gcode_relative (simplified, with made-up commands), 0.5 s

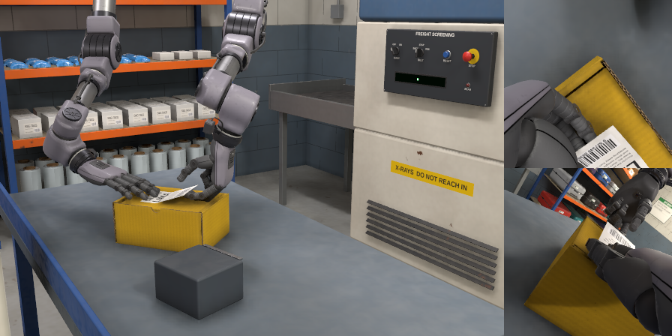R 446 -104 49, 11 28 -95, 30 90 30, 31, tips 55 104 75, 30 144 96, 5 155 100, -20 144 98, -44 122 85. L 511 64 132, -24 -86 -46, -11 -44 89, 23, tips 15 -29 124, 22 -66 125, 5 -66 125, -11 -40 66, -27 -38 60. Base. Camera 1759 307 505, -96 -7 -26, -8 100 -1

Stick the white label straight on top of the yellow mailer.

T1 G91 G1 X0.0 Y0.0 Z0.0 A0.0 B0.0 C0.0 S16.2
T1 M100 (index) -0.1 -1.1 1.1
T1 M100 (middle) 0.0 -2.3 2.5
T1 M100 (ring) 0.1 1.2 -0.6
T2 G91 G1 X5.2 Y19.9 Z1.4 A0.0 B0.0 C0.0 S24.7
T2 M100 (index) 0.1 1.3 0.3
